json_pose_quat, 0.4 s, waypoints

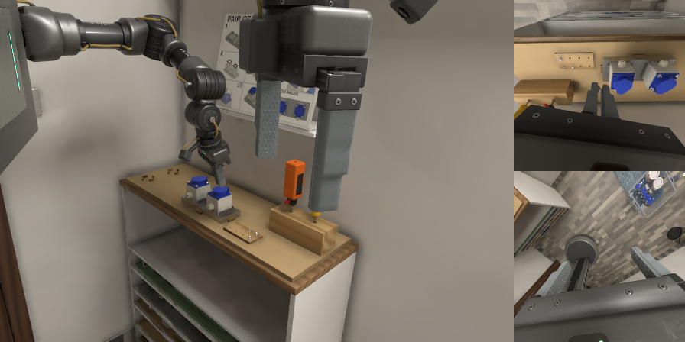R 441 -396 467, 0 0 -100, 0 -100 0, 110. L 545 287 168, 26 14 -95, -24 97 7, 8. Base. Camera 316 -661 570, 32 88 -35, 95 -32 5
{"right": {"position": [0.441, -0.396, 0.467], "rotation": [0.000, -1.000, 0.000, 0.001], "gripper": 0.110}, "left": {"position": [0.545, 0.287, 0.168], "rotation": [0.141, -0.115, 0.982, 0.053], "gripper": 0.008}, "base": [0.000, 0.000, 0.000]}

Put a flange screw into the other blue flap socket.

{"left": {"position": [0.547, 0.339, 0.184], "rotation": [0.098, 0.193, 0.973, 0.078], "gripper": 0.000}, "base": [0.000, 0.000, 0.001]}
